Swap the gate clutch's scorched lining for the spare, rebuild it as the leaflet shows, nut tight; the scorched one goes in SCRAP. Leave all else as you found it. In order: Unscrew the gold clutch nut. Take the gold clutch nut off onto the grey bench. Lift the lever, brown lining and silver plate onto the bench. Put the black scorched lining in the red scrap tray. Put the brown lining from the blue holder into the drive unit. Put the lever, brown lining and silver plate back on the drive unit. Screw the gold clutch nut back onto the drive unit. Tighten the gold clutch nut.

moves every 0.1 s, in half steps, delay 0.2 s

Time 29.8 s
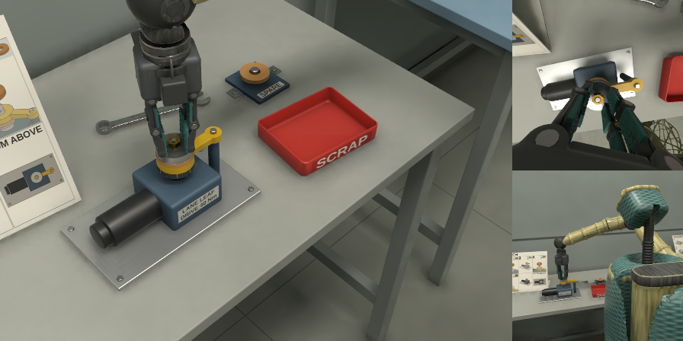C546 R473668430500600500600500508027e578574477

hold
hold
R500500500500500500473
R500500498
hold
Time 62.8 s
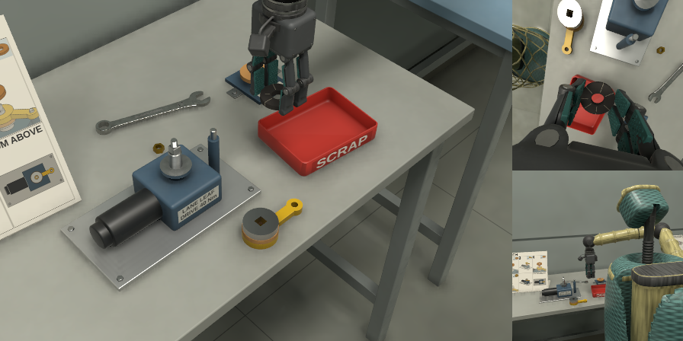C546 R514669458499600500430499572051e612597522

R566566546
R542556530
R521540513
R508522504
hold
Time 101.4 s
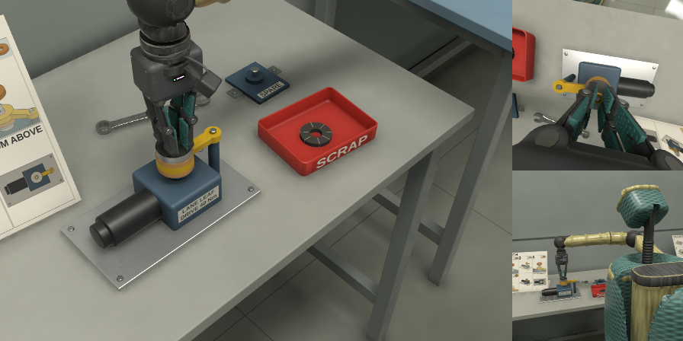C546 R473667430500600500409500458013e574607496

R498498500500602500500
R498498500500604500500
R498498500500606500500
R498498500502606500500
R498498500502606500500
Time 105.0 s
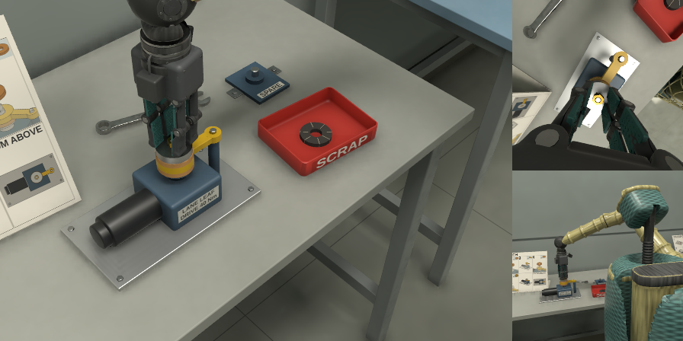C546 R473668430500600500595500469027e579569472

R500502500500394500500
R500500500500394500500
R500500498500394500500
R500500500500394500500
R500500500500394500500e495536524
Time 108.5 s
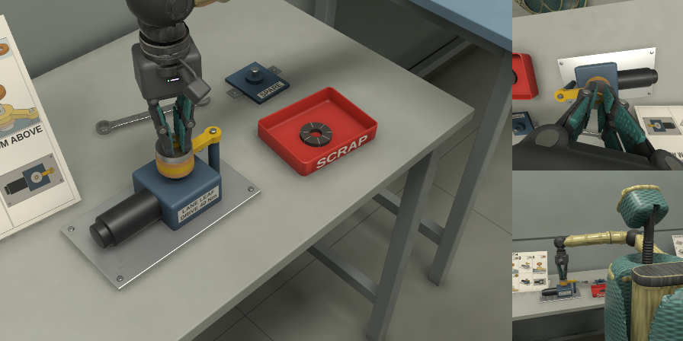C546 R473667430500600500401500483013e575604495

R498500500500604500500
R498500500502606500500
R498500500502606500500
R498500502500606500500
R498500502500608500500
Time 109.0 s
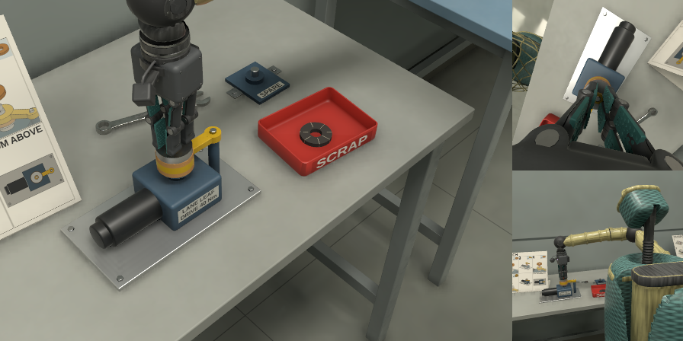C546 R473667430500600500424500566013e575598492

R500500502502608500500
R500500500502606500500
R500500500502606500500
R500500500502606500500
R500500500502606500500
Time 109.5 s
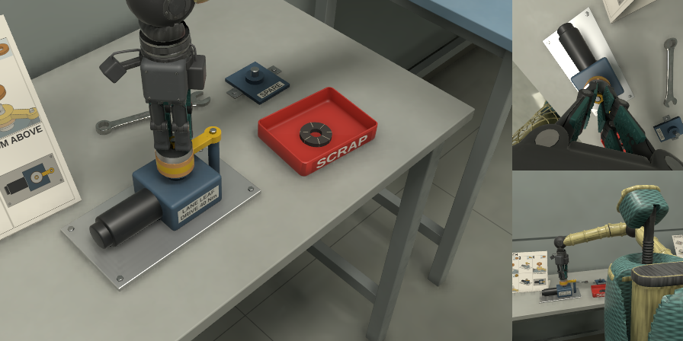C546 R473667430500600499525501597013e577586487

R500500500502606500500
R500500500502606500500
R500500500500606500500
R500500500500606500500
R500500500500606498500
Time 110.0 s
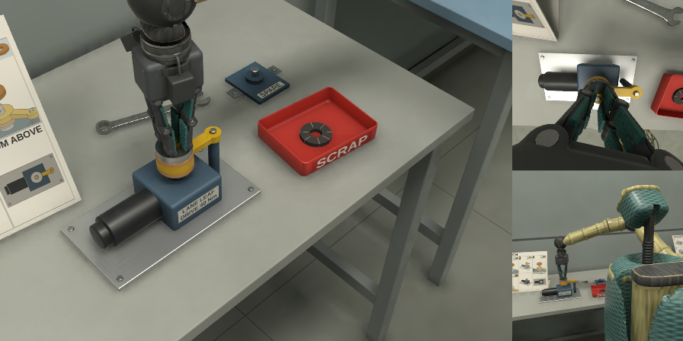C546 R473668430500600500595501531013e578575479

R500500500502606498500
R500500500502608498500
R500500500502606500500
R500500500500598500500
R500500500500562500500
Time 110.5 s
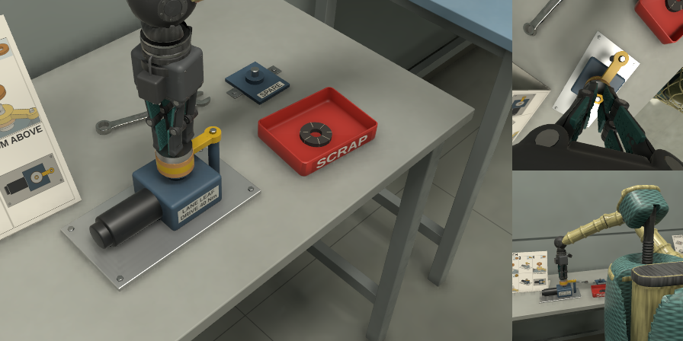C546 R473668430500600499577500436013e579564466

R500500500502522500500
hold
hold
R500500500500500500514
hold
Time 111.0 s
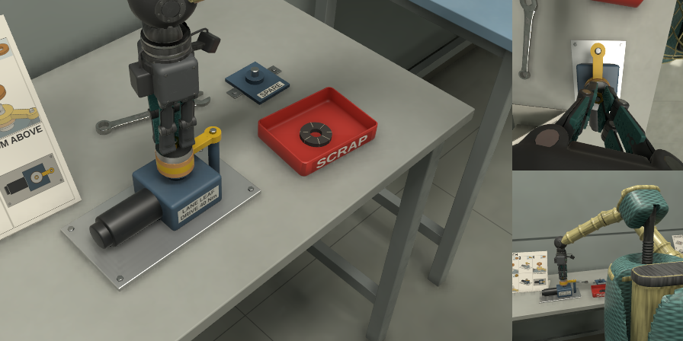C546 R473668430500600500548500412013e579561461

hold
hold
R500498500500492500500
R500500500500454500500e499512518
R500502500500416500500
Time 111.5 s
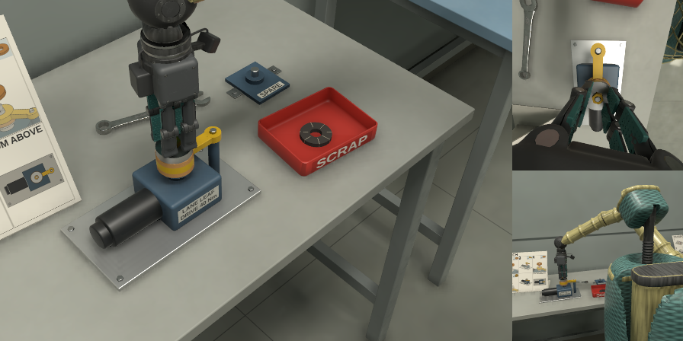C546 R473668430500600500548500412027e579561462

R500502502500398500500
R500500502500394500500
R500500500500394500500
R500500498500394500500
R500500498500394500500
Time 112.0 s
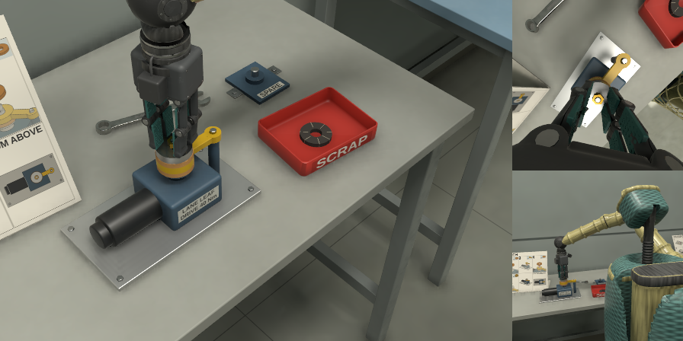C546 R473668430500600500597500476027e578571474

R500500500500394500500
R500500500500394500500
R500500500500394500500
R500500500500394500500
R500500500500394500500
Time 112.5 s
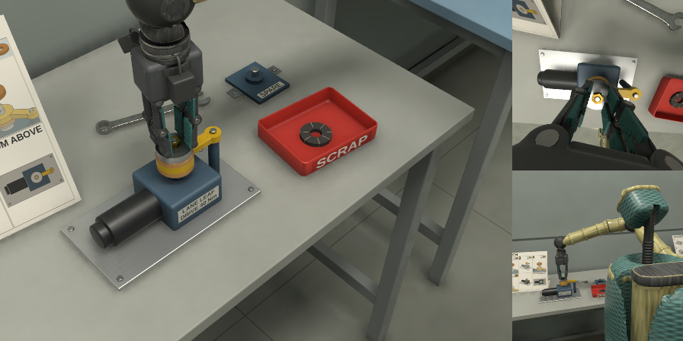C546 R473668430500600500572500569027e577583485

R500500498500394500500
R500500500500394500500
R500502500500394500500
R500500500500394500500
R500500500500392500500
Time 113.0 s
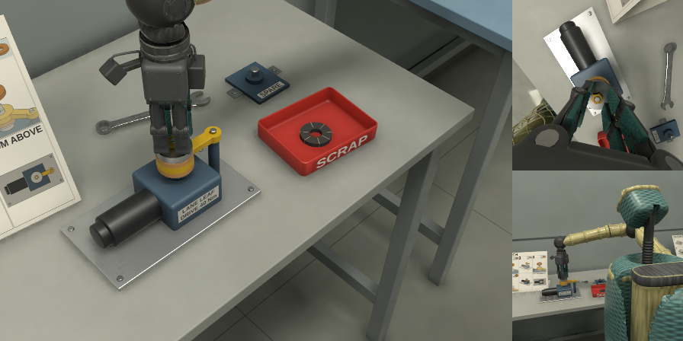C546 R473667430500600500480500598027e576594491

R500500498500394500500
R500500498500394500500
R500500498500394500500
R500500500500396500500
R500502500500398500500
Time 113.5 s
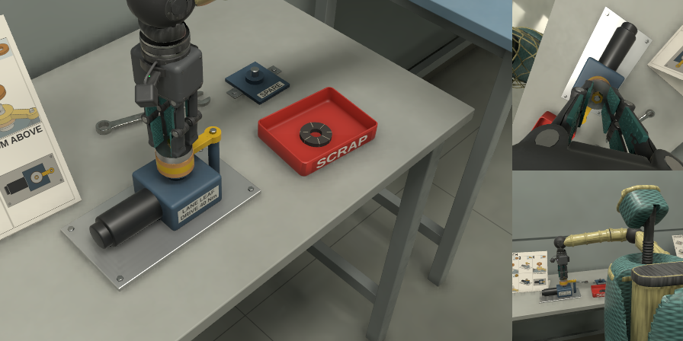C546 R473667430500600500411500545027e575601494

R500502500500398500500
R500500500500398500500
R500500500500398500500
R500500500500400500500
R500500498500430500500
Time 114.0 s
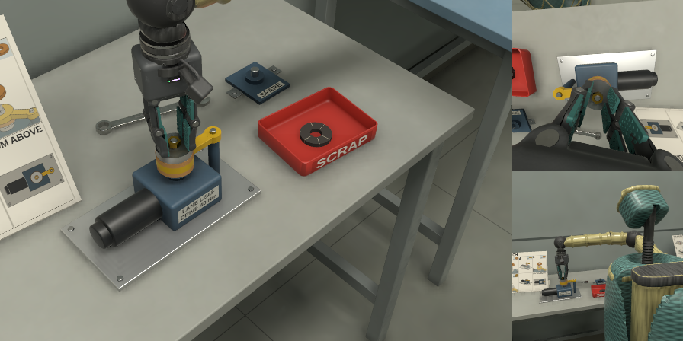C546 R473667430500600500418500443027e574610497

R500500498502470500500
hold
R502500500500500500473
hold
hold
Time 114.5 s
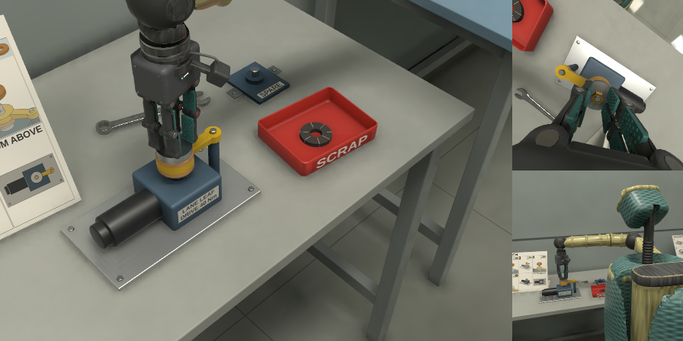C546 R473668430500600500448500415027e573612497

R500498500
R500498500500502500500
R500498500500530500500
R500498500500572500500
R500498500500596500500
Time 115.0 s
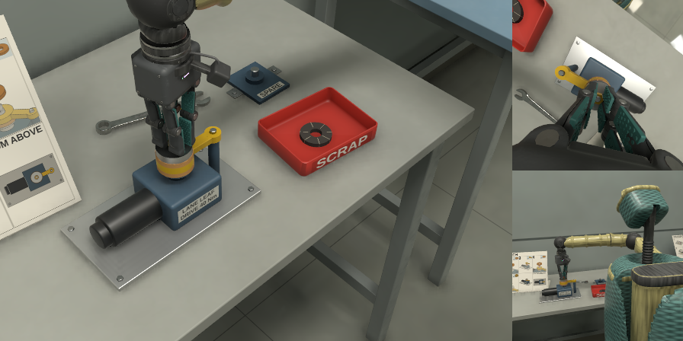C546 R473668430500600500441500420013e574611497

R500498500500602500500
R500498502500602500500
R500498502500600500500
R498498502500602500500
R498498502500604500500
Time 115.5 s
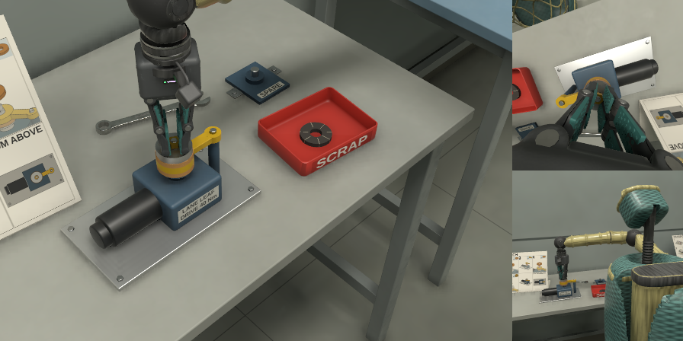C546 R473668430500600500400500500013e575605495

R498498500502606500500
R498498502502606500500
R498498502500606500500
R498498502500608500500
R498498502500608500500
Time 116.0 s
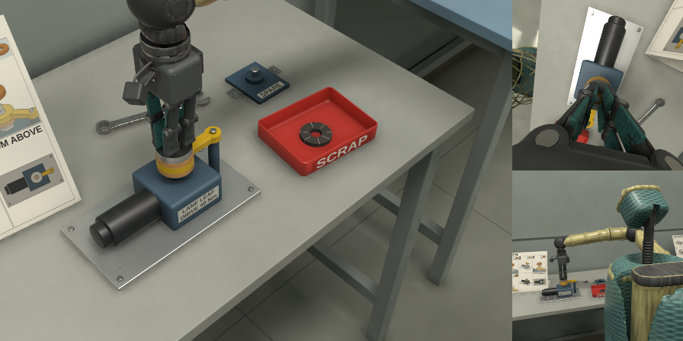C546 R473668430500600500445500584013e576597492

R500498502502606500500
R500498502502606500500
R500498502502606500500
R500498502502606500500
R500498502500608500500
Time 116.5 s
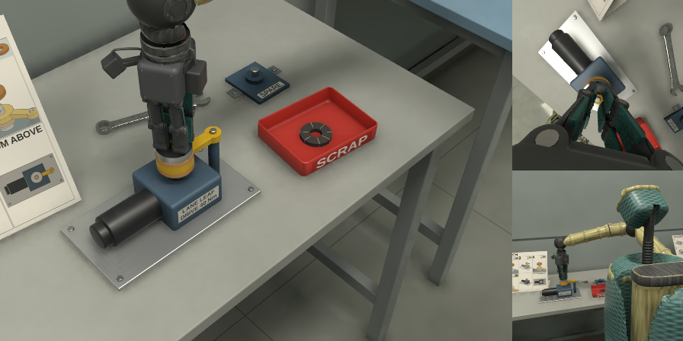C546 R473668430500600500542500591013e577587487

R500498502500608500500
R500498502502606498500
R500498500502606498500
R500498500502606500500
R500498500502606500500
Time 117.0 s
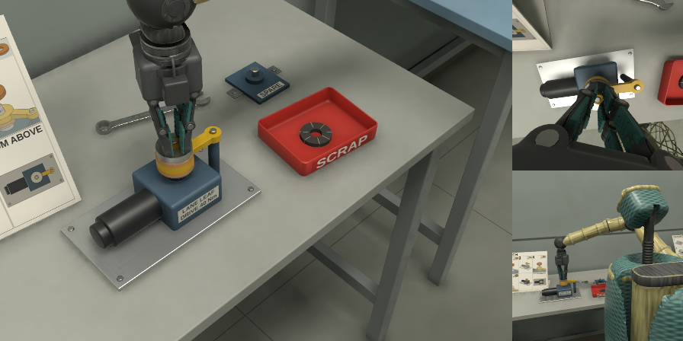C546 R473668430500600499599500513013e578576479

R500498502502606500500
R500498502500606500500e503452442
R500498500500608500500
R500498500502588498500
R500498500502544498500
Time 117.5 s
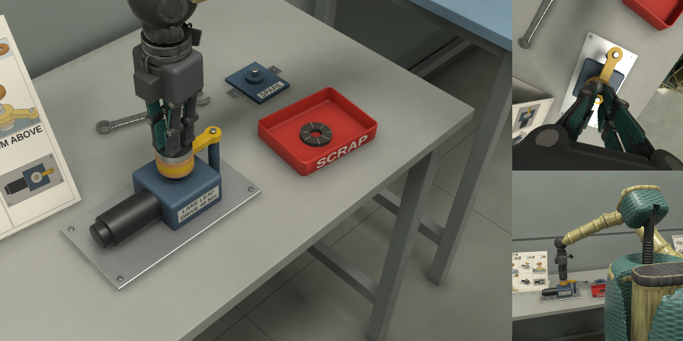C546 R473668430499600499571500430013e579566469

hold
hold
R500498502500500500514
hold
R500498500
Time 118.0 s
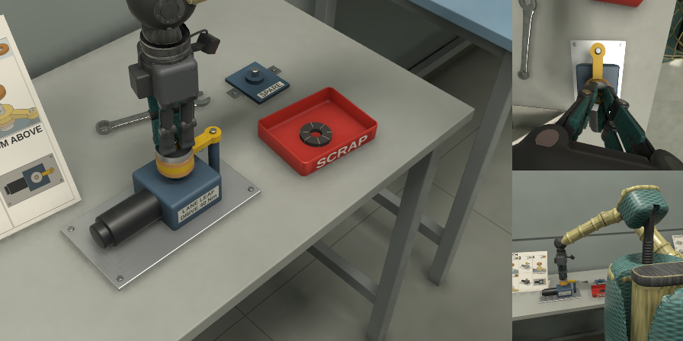C546 R473668430500600500547500412014e579562462

hold
R500500498500494500500
R500500500500458500500
R502500500500418500500
R500502502500398500500
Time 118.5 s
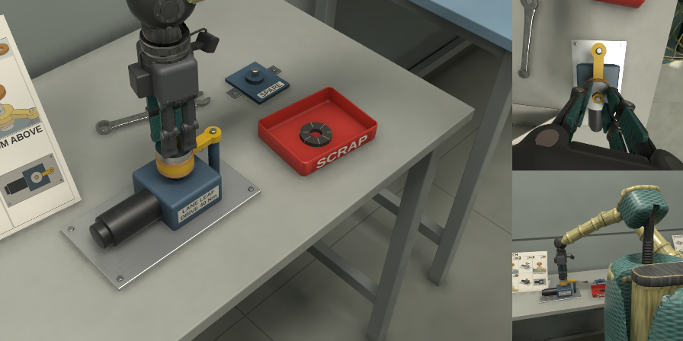C546 R473668430500600500559500419027e579563464

R500500502500394500500
R500500500500394502500
R500500500500394502500
R500500500500394500500
R500500500500394500500
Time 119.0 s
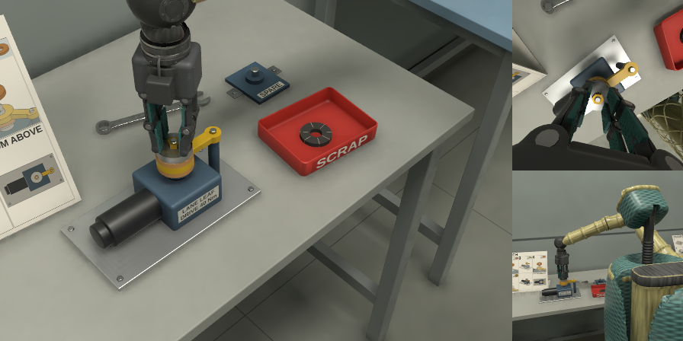C546 R473668430500600500600500504027e578574478

R500502498500394500500
R500500500500394500500
R500500500500394500500
R500500500500394500500
R500500498500394500500
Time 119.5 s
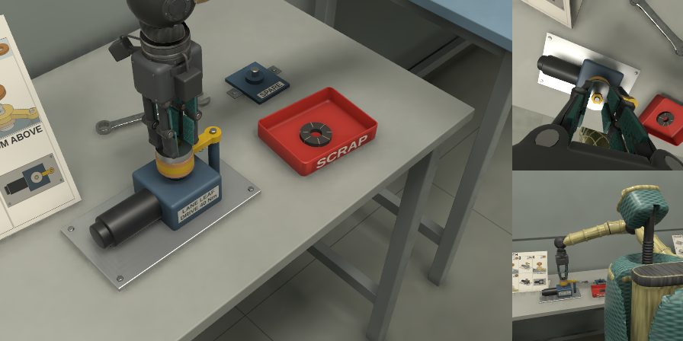C546 R473668430500600500550500587027e577586487

R500500500500394500500
R500500500500394500500
R500500500500394500500
R500500498500394500500
R500500498500394500500
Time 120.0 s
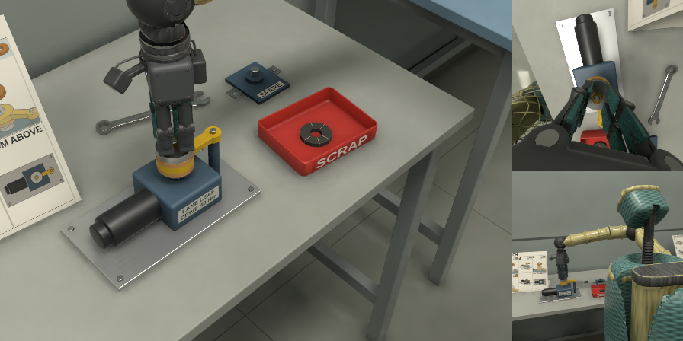C546 R473668430500600500454500589027e576597492

R500500500500394500500
R500500500500394500500
R500500500500396500500
R500500498500396500500
R500500498500398500500
